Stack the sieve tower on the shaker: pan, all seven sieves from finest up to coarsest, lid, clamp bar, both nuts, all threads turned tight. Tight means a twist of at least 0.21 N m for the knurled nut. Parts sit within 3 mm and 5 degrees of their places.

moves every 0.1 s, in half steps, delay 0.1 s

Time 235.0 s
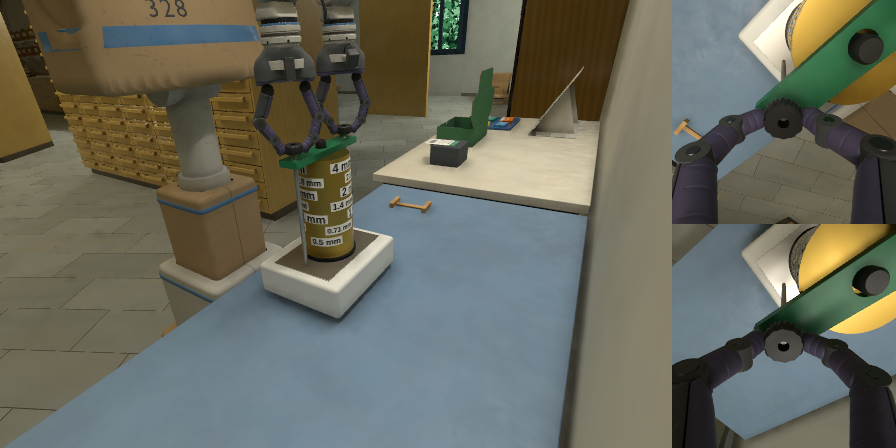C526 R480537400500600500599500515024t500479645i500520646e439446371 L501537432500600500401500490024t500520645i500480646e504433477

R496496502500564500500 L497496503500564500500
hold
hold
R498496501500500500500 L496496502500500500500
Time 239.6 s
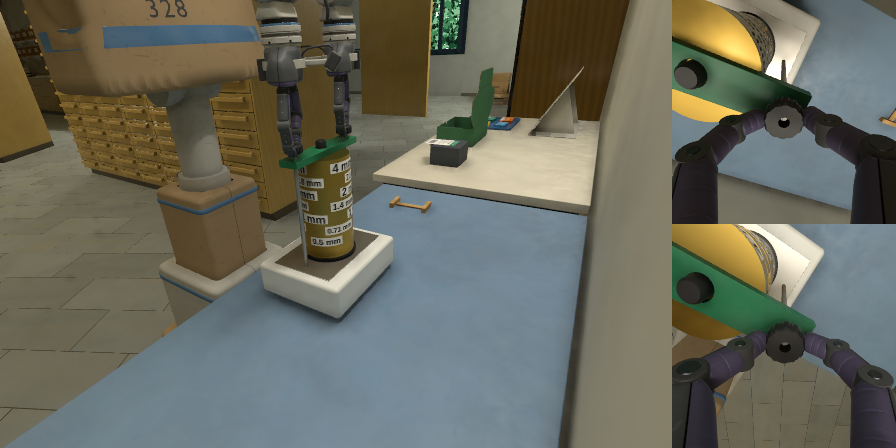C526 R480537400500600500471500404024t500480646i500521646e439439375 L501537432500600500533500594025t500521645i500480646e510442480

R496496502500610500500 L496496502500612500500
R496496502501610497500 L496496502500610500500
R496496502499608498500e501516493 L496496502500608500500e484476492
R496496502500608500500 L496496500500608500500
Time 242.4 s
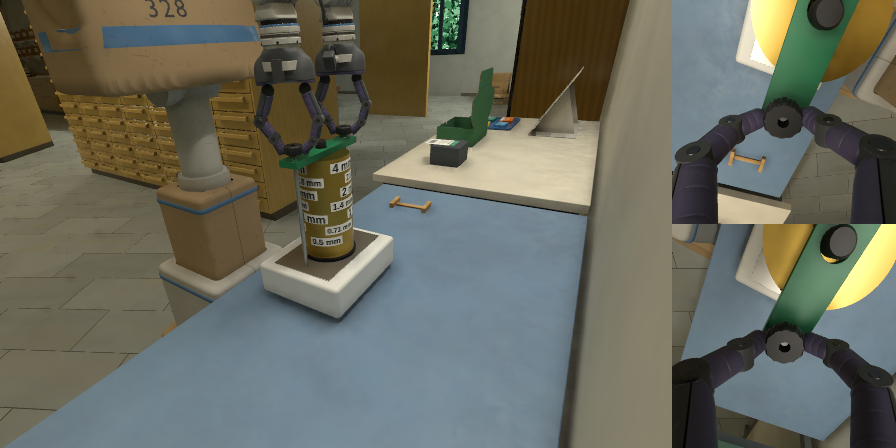C526 R480537400500600500599500487024t500480646i500521646e439447371 L501537432500600500402500518025t500520645i500479646e503432476

R498496501500498500500t500499500i500501500 Lt500501500i500499500
R498496501500490500500t500497500i500503500 L497496503500490500500t500503500i500497500
R498496501500452500500t500496500i500505500 L499496503500452500500t500505500i500496500
R498496501498412501500t500494500i500506500e503482512 L498498501500412500500t500506500i500495500
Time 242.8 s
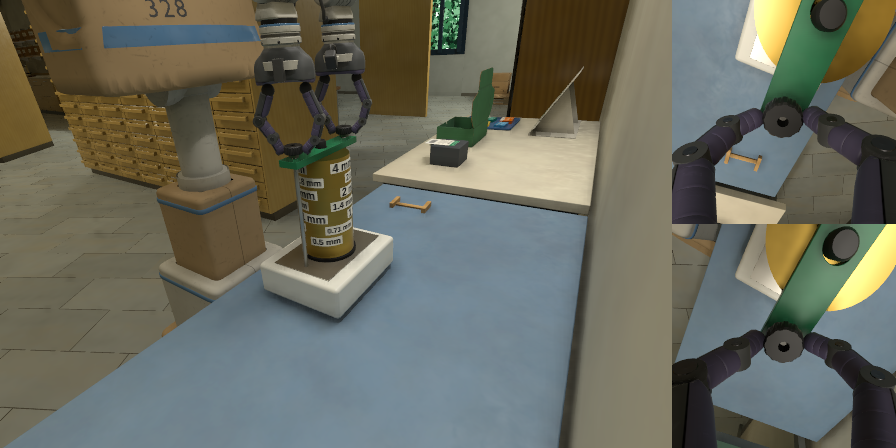C526 R480537400500600501600500504031t500476646i500524646e439446371 L501537432500600500400500501032t500524646i500476647e504433477

R496498502498394501500t500494500i500504500 L498498501500394500500
R496498502500392500500t500497500e500478511 L499498503500392500500
R498498501500390500500 L497498503500390500500i500499500
R498496501500392500500 L496496502500392500500
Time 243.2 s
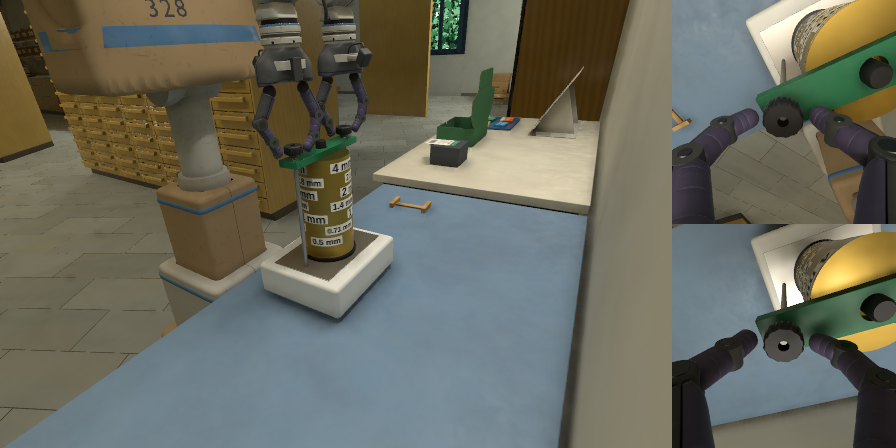C526 R480537399500600500566500575040t500471646i500528646e439441373 L501537432500600500431500428040t500529646i500472647e508438478

R497496503500390500500e500476515 L496498502500392500500
R496498502500392500500 L499498503500392500500
R498496501500390500500 L499498503500390500500
R498496501500390500500 L498498501502390499500
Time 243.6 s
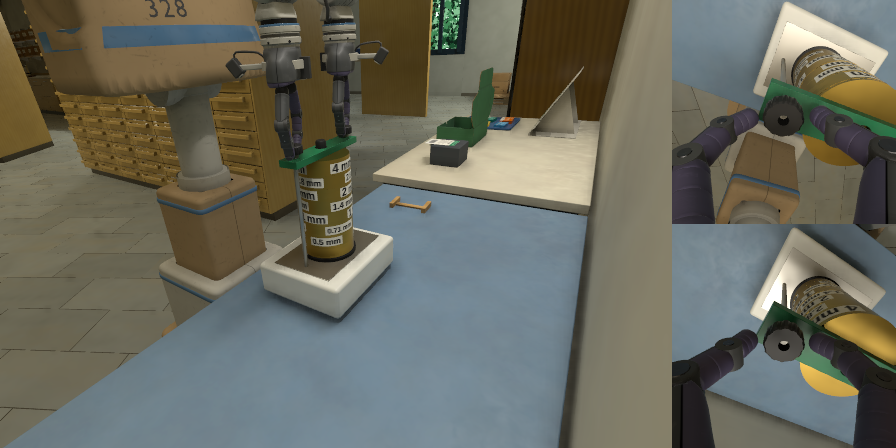C526 R480537400500600500488500599040t500471646i500528646e439436376 L501537432499600500506500400040t500529646i500472647e511443480

R498498501500392500500 L496498502502390499500
R496498502500392500500 L496498502500392500500e504516500
R496496502500390500500e502500504 L499498503500392500500e499504498
R498496501500392500500 L496498502502392499500e496498495
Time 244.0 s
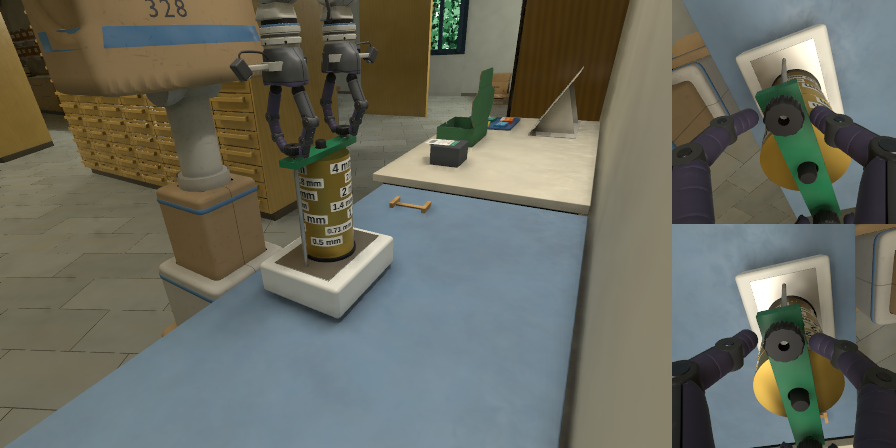C526 R480537400500600500418500558040t500471646i500528646e439434378 L501537432500600500579500438040t500529646i500472647e512446480

R498498501500394500500e502506499 L496496502502392499500e496502495
R496498502499390498500e502510495 L498496501500390500500e499502498
R496498502499392498500e502506499 L498498501500392500500e501504497
R498496501498392501500e503502503 L498498501500390500500e497502497
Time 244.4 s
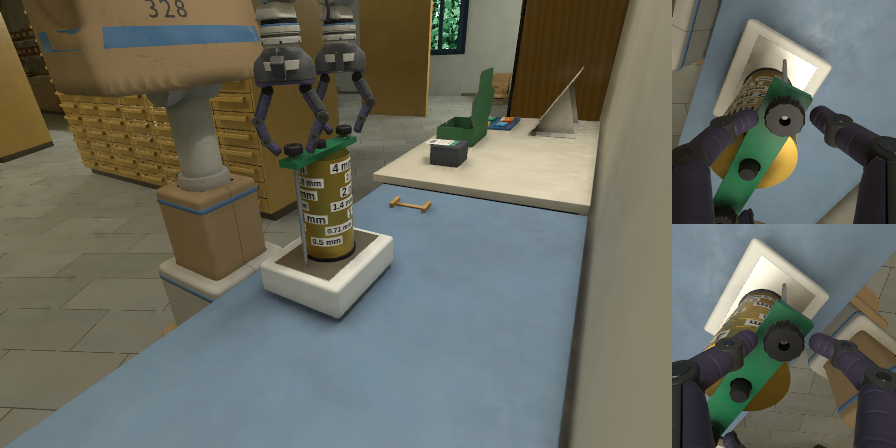C526 R480537400501600500402501480040t500471646i500528646e439434378 L501537432500600500599500516040t500529646i500472647e512446480

R498496501498390501500e503504503 L496498502500390500500e499502498
R498498501500388500500e502504499 L497498503500390500500e497498499
R498498501500390500500e502506499 L497498503500390500500
R496498502500390500500e502504499 L498496501500390500500e499502498
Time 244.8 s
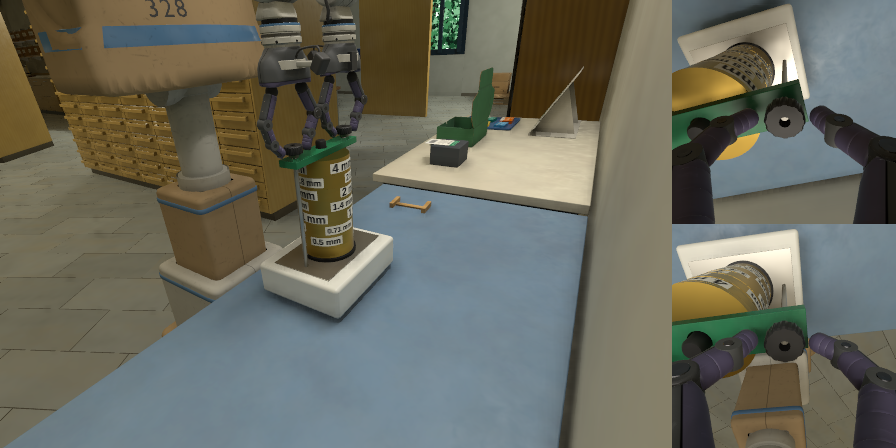C526 R480537400500600500450500413040t500471646i500528646e439434378 L501537432500600500554500584040t500529646i500472647e512446480

R496498502500392500500 L498496501500392500500
R498496501500392500500t500505500i500496500e501502502 L496498502500390500500t500496501i500505500e498500496
R498496501500390500500 L497498503500390500500
R498498501500398500500t500505500i500496500 L499496503500398500500t500496500i500505500
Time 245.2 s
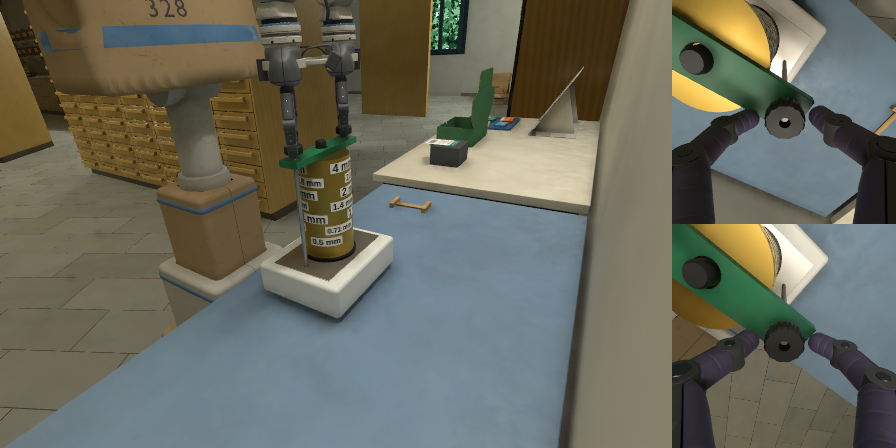C526 R480537399500600500530500405034t500475646i500525646e439433379 L501537432500600500474500597035t500526646i500475647e512447480

R496498502500438500500t500505500i500496500 L499498503500438500500t500494500i500505500
Rt500502500i500496500 Lt500494500i500505500
Rt500499500i500496500 L496498502500500500500t500499500i500501500
R497498499500510500500t500510496i500485495 L496498502500510500500t500489496i500517494e497492499
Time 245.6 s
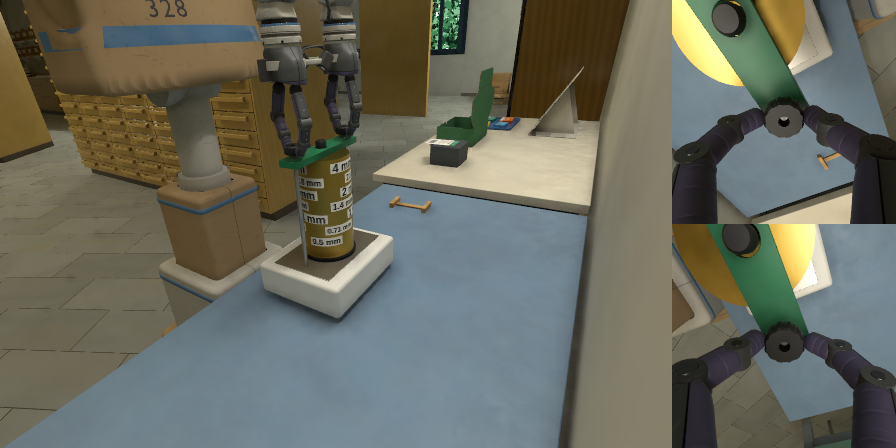C526 R480537400500600500555500416030t500477646i500523647e439432380 L501537432500600500450500586029t500523647i500477647e512449480

R498498501500550500500t500522491i500470487 L498498501500548500500t500478490i500532484e494486496
R496498502500590500500t500531485i500460477 L496498502500588500500t500471485i500542475
R496496502499604498500t500529486i500461478 L496496502500606500500i500541477
R498496501499606498500t500529486i500460478 L498496501500608500500t500471486i500541477
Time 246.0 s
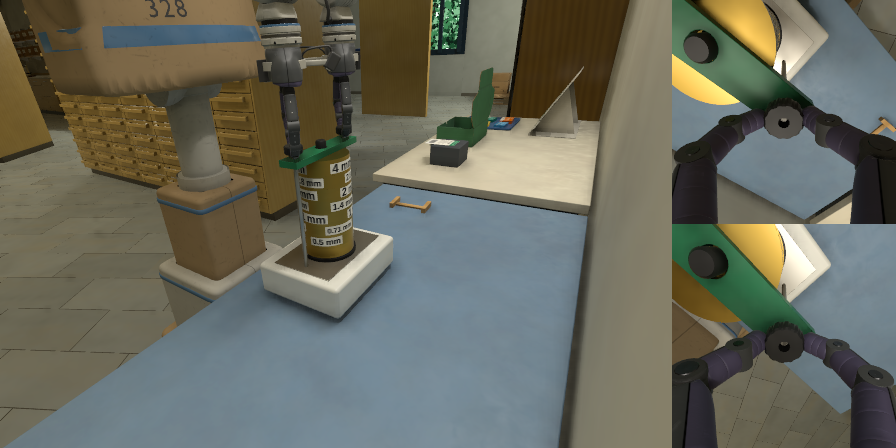C526 R480537400500600500502500400025t500480645i500521646e439435377 L501537432500600500503500600025t500521645i500479646e511445480

R496496502500610500500 L498496501500610500500t500472486e490476496
R496496502502612499500 L496496500500610500500
R496496502502610499500 L496496500500610500500
R496496502500608500500 L496496500498610501500e486478493
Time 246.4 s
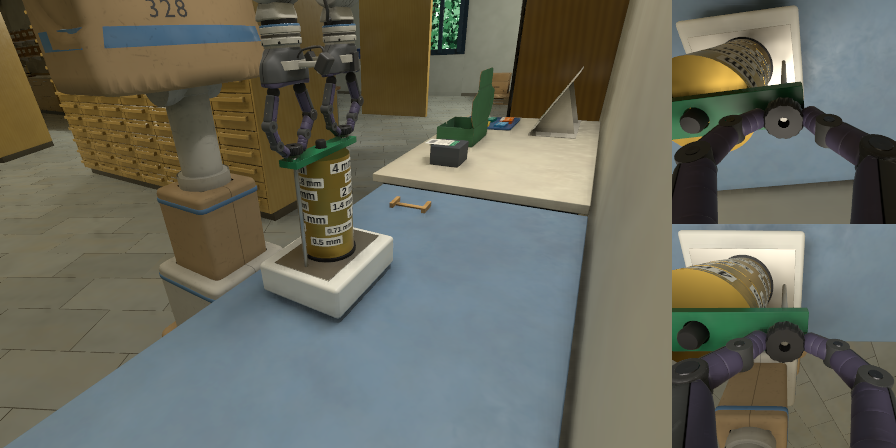C526 R480537399500600501427501432024t500480645i500521646e439440373 L501537432500600501576500565025t500521645i500480646e509440479

R496496502500608500500 L496496502498608501500
R496496502500610500500 L496496502499608498500
R497496503500610500500 L496496500499610498500
R497496503500608500500e504518500 L496496500500610500500
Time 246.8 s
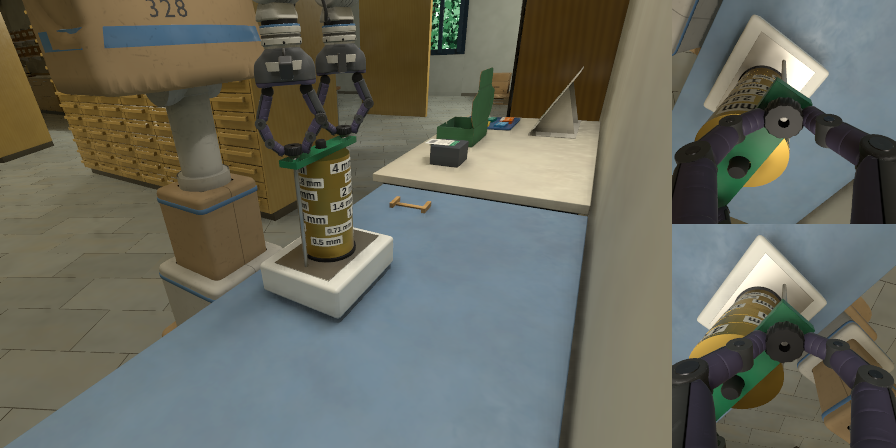C526 R480538399500600500400500507024t500480645i500521646e439446371 L501538432500600500599500488025t500521645i500480646e506435478

R497496503500610500500e501504502 L496496502500610500500e489490494
R497496503499608498500e502496504 L496496502500608500500e499502498
R497496503499610498500e501500502 L496496502500610500500
R497496503500608500500e501502502 L496496502498608501500e499502498
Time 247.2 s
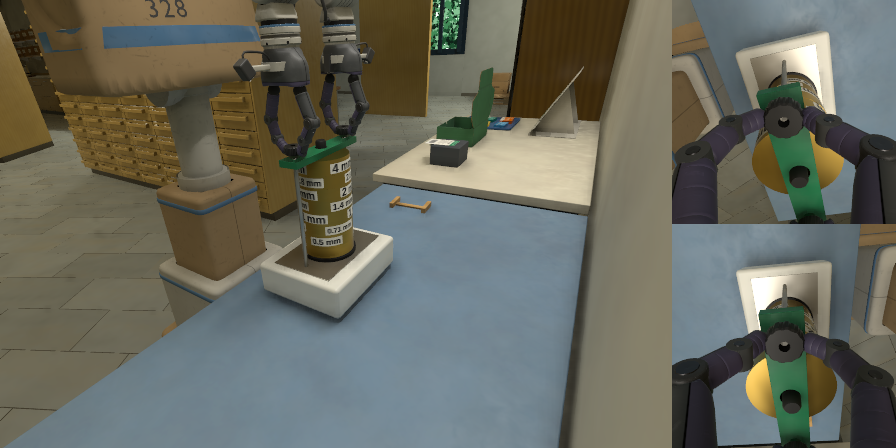C526 R480538399500600500438501579024t500480645i500521646e439446371 L501538432500600500558500419025t500521645i500479646e504434477

R497496503502610499500e503504501 L496496502500610500500e507510501
R499496503500610500500e500500500 L496496502500610500500
R499496503500608500500e502502504 L496496502500608500500e499502498
R499496503499610498500e502498504 L496494502498610501500e504508500
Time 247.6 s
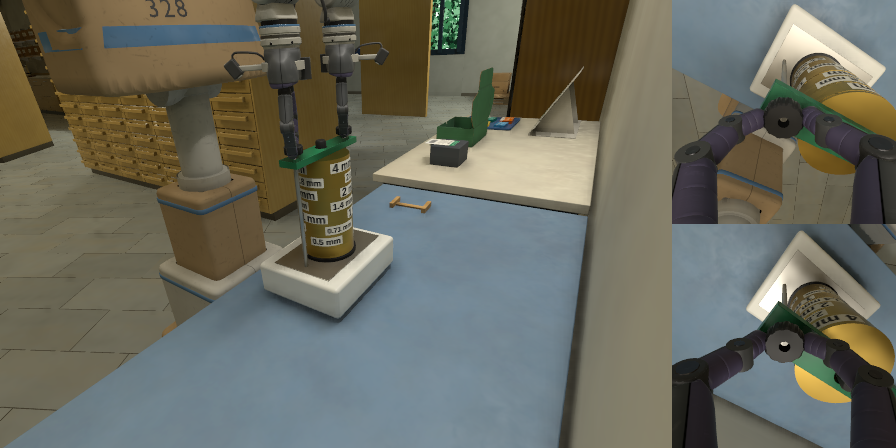C526 R480538399500600500517500598024t500480645i500521646e439446371 L501538432500600500478501402025t500521645i500479646e505434477

R499496503499608498500 L496496502498608501500
R499496503500608500500e501502502 L496496502500608500500e498500496
R499496503502608499500e502496504 L496496502500608500500e504508498
R499496503500612500500e502498504 L496496502500610500500
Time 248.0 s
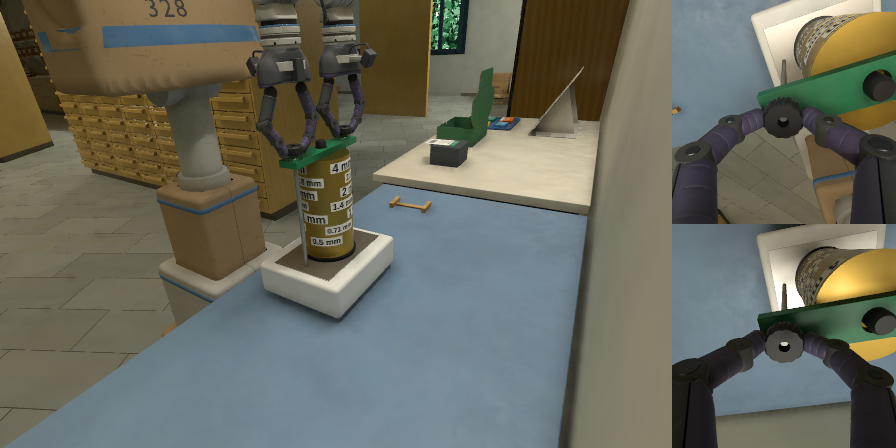C526 R480538400500600500584500554024t500480645i500521646e439446371 L501538432500600500414500450025t500520645i500479646e505434477

R498496501500612500500 L496496502498610501500e492492497
R498496501499600498500 L496496502498602501500
R498496501499564498500 L496494502500564500500
R498496501500524500500 L496494502500524500500
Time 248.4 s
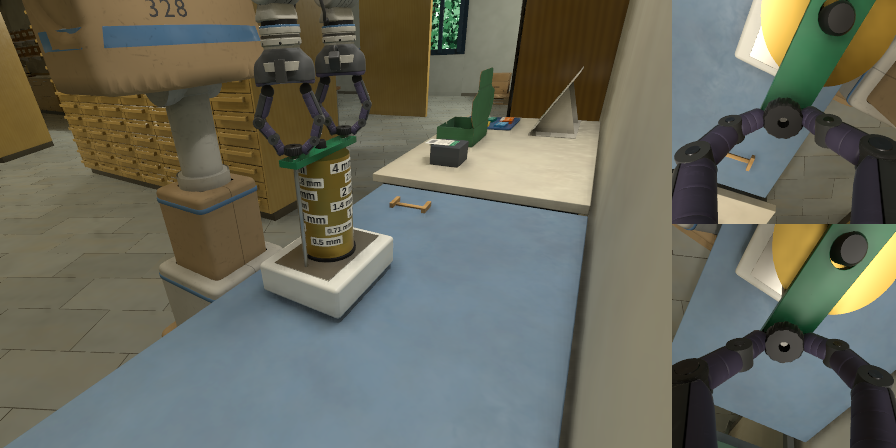C526 R480538400500600500599499489024t500480645i500521646e439449370 L501538432500600500401500516025t500520645i500479646e503432476

hold
hold
Rt500522491i500468485 L498496501500498500500t500479491i500533484
R498496501500496500500t500508498i500488497 L498496501500496500500t500492498i500512497
Rt500499500i500501500 Lt500501500i500499500
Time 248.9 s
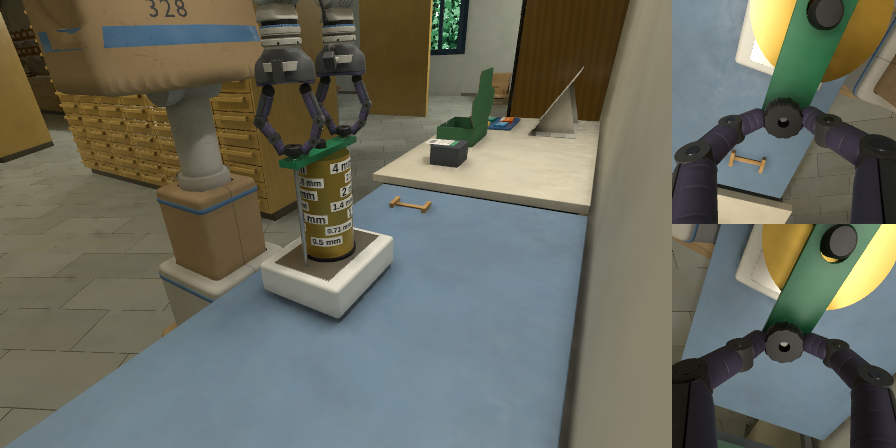C526 R480538400500600500599500487025t500479645i500521646e439449370 L501538432500600500402500518025t500521645i500479646e503432476

R498496501500490500500t500497500i500503500 L496496502500488500500t500503500i500497500
R498498501500452500500t500496499i500505499e500486506 L498496501500452500500t500505500i500496500
R496498502500412500500t500495500i500505500 L499498503500412500500t500506500i500495500
R496496502500394500500t500495500 L499498503500394500500
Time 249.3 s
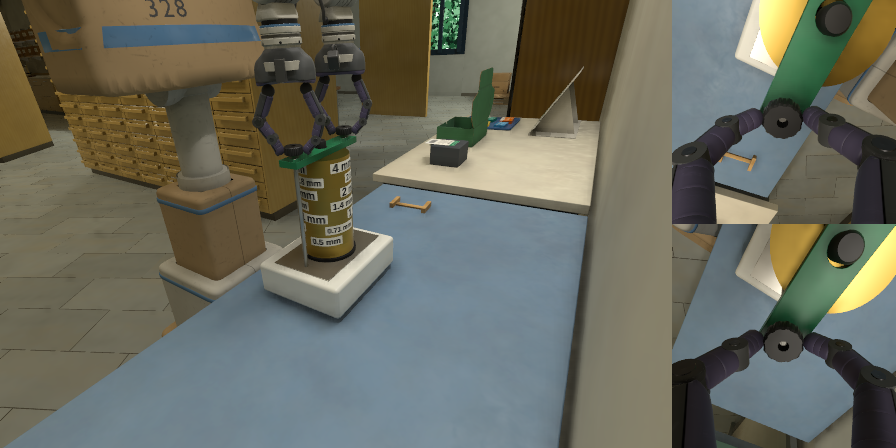C526 R480538399500600500599500513033t500475645i500524646e439446371 L501537431500600500400500492033t500525646i500475647e504433477

R498496501500392500500t500497501 L499498503500392500500
R498498501500392500500e501476513 L497498503500392500500i500499500
R496498502500392500500 L499498503500392500500
R496496502500392500500 L497498503500392500500
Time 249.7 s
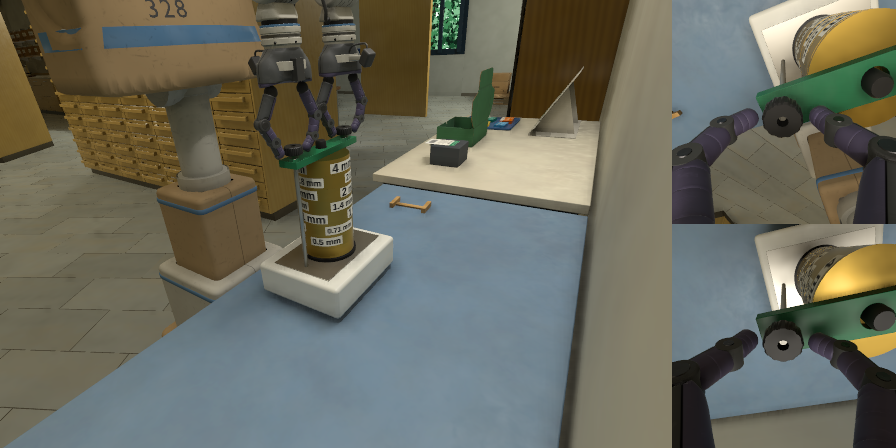C526 R480538399500600500558500582040t500471646i500527646e439441373 L501537432500600500438500421040t500528646i500472647e508438479

R498496501500390500500 L496498502500390500500
R498498501500392500500 L498496501502390499500
R498498501499394498500e501478519 L498496501502392499500
R496496502499392498500 L496498502500392500500
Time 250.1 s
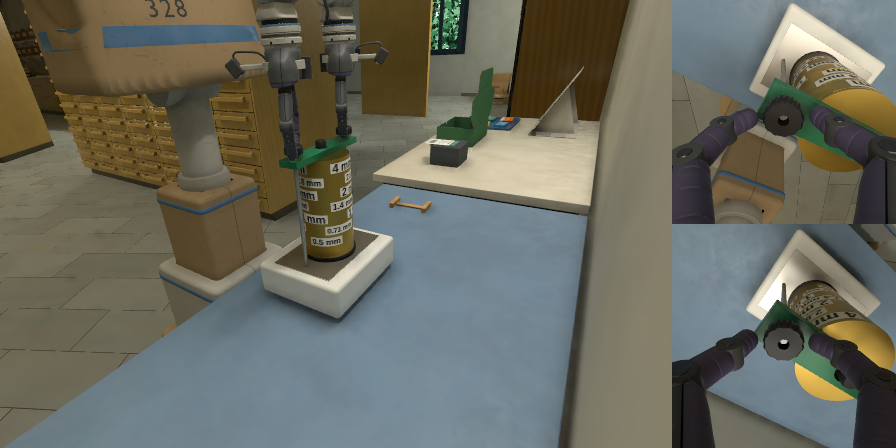C526 R480538400500600500478500598040t500471646i500527646e439436376 L501537432500600500518500402040t500528646i500472647e511444480

R496496502500392500500 L497498503500394500500
R496498502498392501500e504496509 L497498503500394500500e500508500
R498498501498392501500e503504501 L498498501500392500500e497500497
R498496501500392500500e501508497 L498498501500390500500e498498494
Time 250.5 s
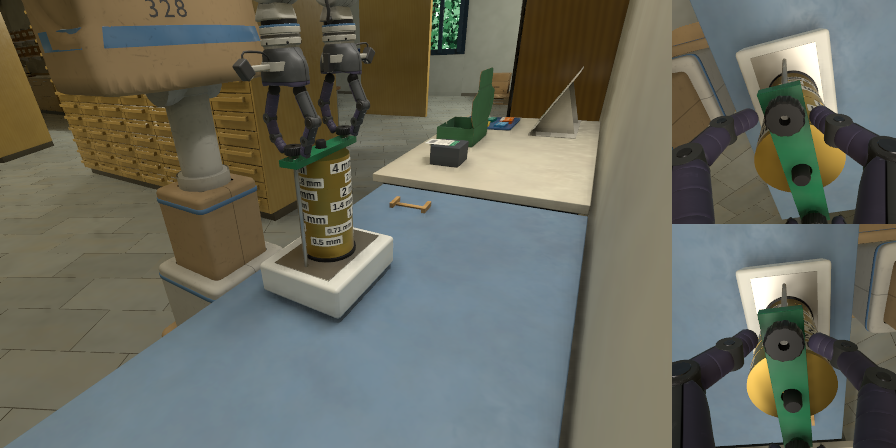C526 R480538400500600500413500549040t500471646i500527646e439434378 L501537432500600500584500447040t500528646i500472647e512446480

R498496501500392500500 L496498502500392500500
R496498502500390500500e503504501 L496496502500392500500e497500497
R496498502500392500500 L499498503500392500500e496496495
R498498501500392500500e502504499 L498498501500390500500e496498495
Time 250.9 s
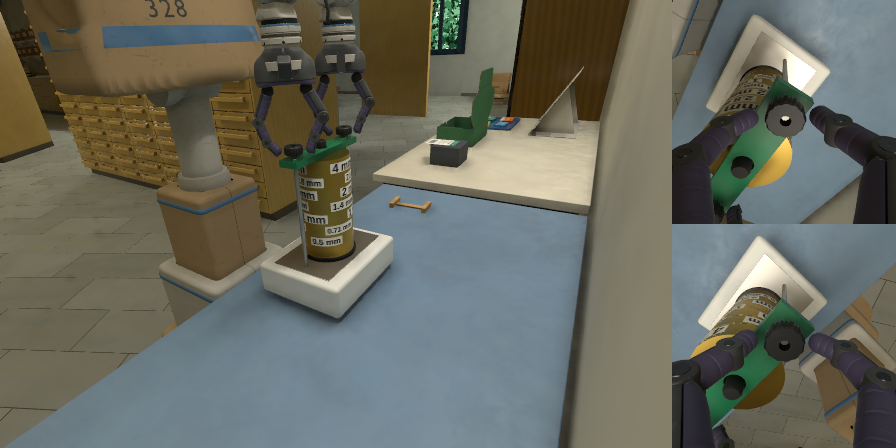C526 R480538400500600500405500470040t500471646i500527646e439434379 L501537432500600500597500526040t500528646i500472647e512446480

R498496501499390498500e501506497 L496498502500390500500
R498498501499390498500e501506497 L496496502500392500500e499504498
R498496501500390500500e503504501 L498496501500390500500e499500498
R496496502498392501500e503504501 L499498503500390500500e499500498
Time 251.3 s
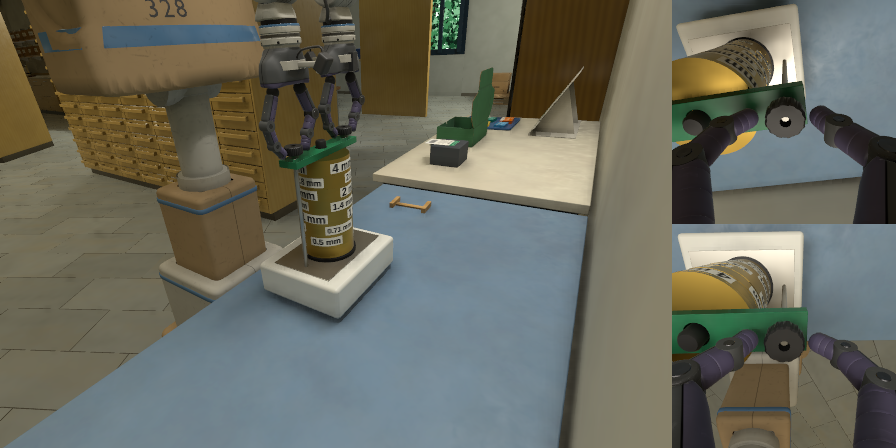C526 R480537400501600500459500409040t500471646i500527646e439434378 L501537432500600500546500589040t500528646i500472647e511446480

R496498502500390500500t500506500i500496501 L497498503500390500500t500496500i500505500e500502500
R496498502500390500500e501502502 L497498503500390500500
R498496501500398500500t500506500i500495500 L498498501500398500500t500496500i500505500e500502500
R498498501500438500500t500506500i500494500 L498496501498438501500t500496500i500505500
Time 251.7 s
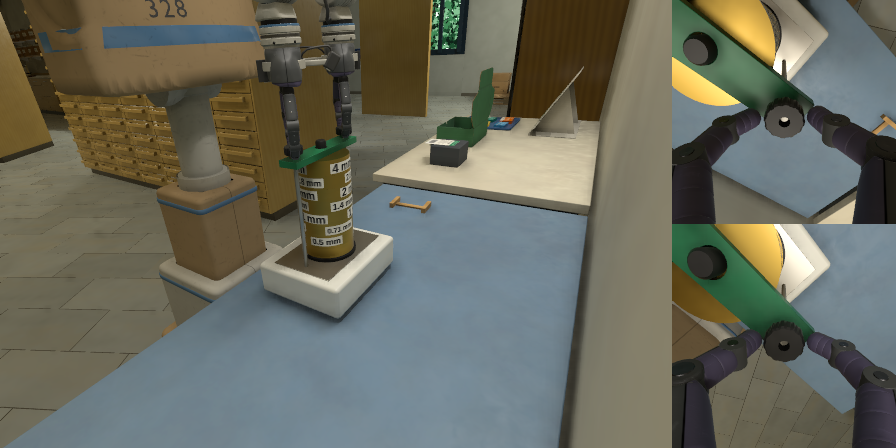C526 R480537400501600500539500408032t500476646i500525647e439433379 L501538432500600500465500594033t500525646i500476647e512447480

Rt500501500i500494500 L496496502t500496500i500505500
Rt500502499i500498499 L496498502500500500500t500496500i500505500
R497498499500510500500t500513495i500482493 L498498501500510500500t500495499i500509497
R496498500500548500500t500524490i500468484 L498498501500548500500t500484494i500525489
